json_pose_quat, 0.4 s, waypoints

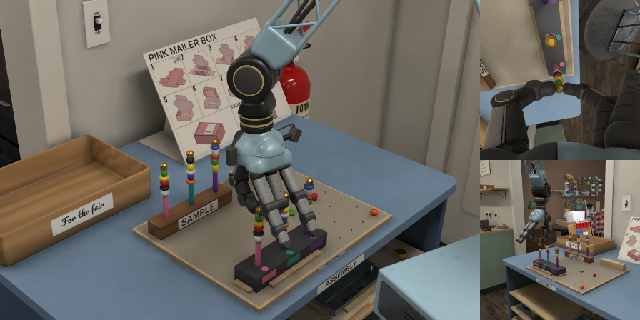R 535 216 166, -9 -1 -100, -99 -12 9, 10, tips 0 -19 157, 30 119 162, 0 14 159, -30 114 166. Camera -453 796 919, 77 -42 -49, -47 -88 1
{"arm": {"position": [0.535, 0.216, 0.166], "rotation": [0.034, 0.749, -0.661, -0.031], "gripper": 0.010, "thumb": [0.000, -0.019, 0.157], "index": [0.030, 0.119, 0.162], "middle": [0.000, 0.014, 0.159], "ring": [-0.030, 0.114, 0.166]}}

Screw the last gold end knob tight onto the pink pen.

{"arm": {"position": [0.536, 0.217, 0.167], "rotation": [0.022, 0.458, -0.888, -0.039], "gripper": 0.000, "thumb": [0.000, -0.012, 0.154], "index": [0.030, 0.106, 0.171], "middle": [0.000, 0.004, 0.155], "ring": [-0.030, 0.109, 0.169]}}
